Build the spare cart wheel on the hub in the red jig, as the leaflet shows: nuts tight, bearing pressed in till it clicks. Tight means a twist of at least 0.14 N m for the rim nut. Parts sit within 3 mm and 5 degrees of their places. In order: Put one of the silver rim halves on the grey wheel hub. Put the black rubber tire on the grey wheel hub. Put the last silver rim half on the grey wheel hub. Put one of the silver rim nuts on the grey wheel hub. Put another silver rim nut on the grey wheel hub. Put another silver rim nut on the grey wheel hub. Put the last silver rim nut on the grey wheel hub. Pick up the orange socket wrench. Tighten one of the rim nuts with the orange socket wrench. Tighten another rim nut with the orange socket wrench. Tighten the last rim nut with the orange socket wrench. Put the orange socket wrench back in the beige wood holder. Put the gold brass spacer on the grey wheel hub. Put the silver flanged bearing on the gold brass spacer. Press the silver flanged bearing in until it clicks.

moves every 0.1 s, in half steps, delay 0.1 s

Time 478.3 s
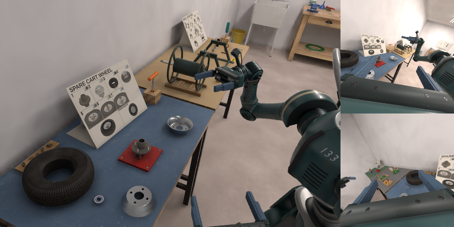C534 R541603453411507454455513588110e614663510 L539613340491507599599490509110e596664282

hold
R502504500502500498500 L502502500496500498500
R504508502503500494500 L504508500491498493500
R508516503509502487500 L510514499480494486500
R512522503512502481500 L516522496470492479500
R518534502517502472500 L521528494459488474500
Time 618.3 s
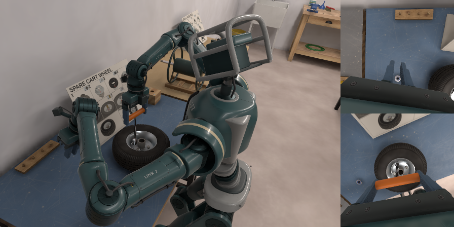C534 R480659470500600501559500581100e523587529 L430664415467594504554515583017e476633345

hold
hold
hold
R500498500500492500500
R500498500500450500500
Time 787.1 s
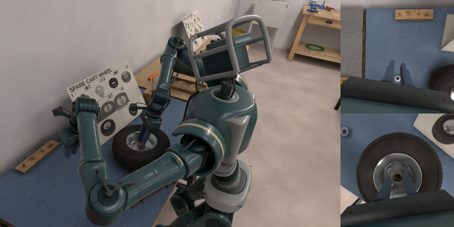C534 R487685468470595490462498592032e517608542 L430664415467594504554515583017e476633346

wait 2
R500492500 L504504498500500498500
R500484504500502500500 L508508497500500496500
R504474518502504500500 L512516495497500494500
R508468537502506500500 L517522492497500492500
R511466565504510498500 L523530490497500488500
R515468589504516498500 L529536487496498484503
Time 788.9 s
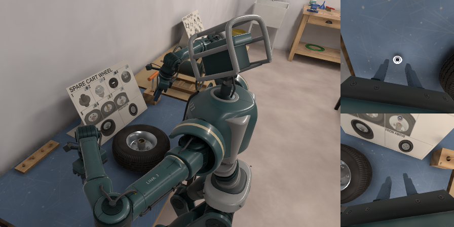C534 R499666530471595510499489599032e568610576 L451691405505600493556503583047e481638340

R509486569504512500500 L513518493497500492500
R507492546504508500500 L508512495
R502496522 L504506498500500496500
R501498508
L500500500
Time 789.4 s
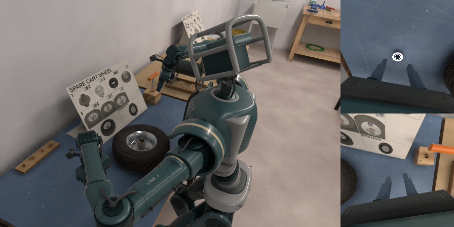C534 R502663546473595516509486599032e579614578 L454695403511599491556501583054e482639340

hold
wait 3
L500504500
L502510500
L502522500500500502500
L502530498
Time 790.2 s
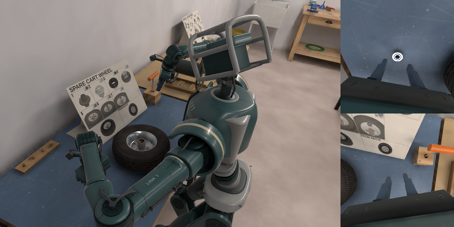C534 R502663546473595516509486599032e579614578 L454696403512599491556501583054e482639340

L502536498
L500538500
L500534502
L500528500
L500518500
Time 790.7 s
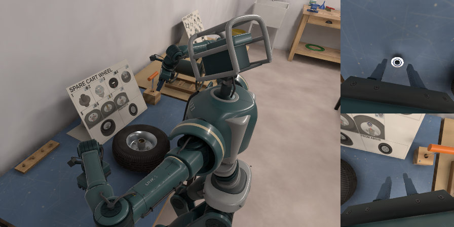C534 R502663546473595516509486599032e579614578 L455705403511599491556501583054e482641340

L500510500
L500504500
hold
hold
L500500500500500500460
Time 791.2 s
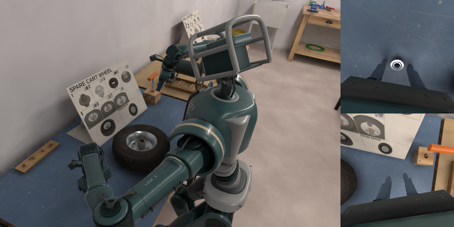C534 R502663546473595516509486599032e579614578 L455708403511599491556501583054e482642340

L500500500500500500460
L500500500500500500460
L500500500500500500460
hold
hold
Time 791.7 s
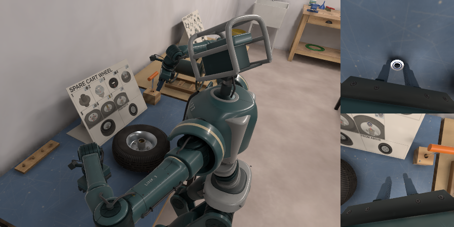C534 R502663546473595516509486599032e579614578 L455708403511599492556501583033e482642340

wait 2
L500494500
L500484500
L505470508
L508458517500498500500
L515446533
L523436544500498500500
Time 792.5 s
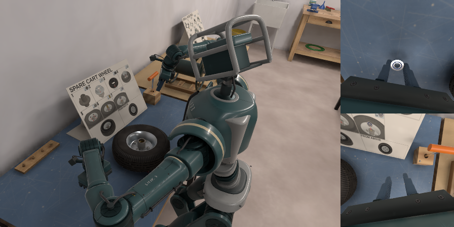C534 R502663546473595516509486599032e579614578 L456702405511599492556501583033e481641341

L530430557500496500500e465484532
L533428565
L535426571500496498500
L535428571500496498500
L535434571500494500500
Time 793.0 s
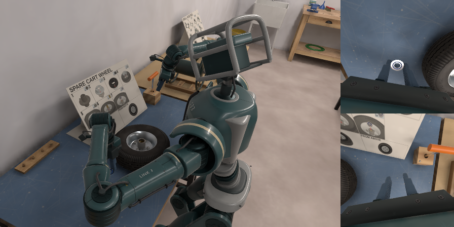C534 R502663546473595516509486599032e579614578 L463684420510599492553501585033e472637350

L538440573
L540454576500496500500
L541470582500496498500
L543492588500496498500e465480590
L545508590502496500500e472486595
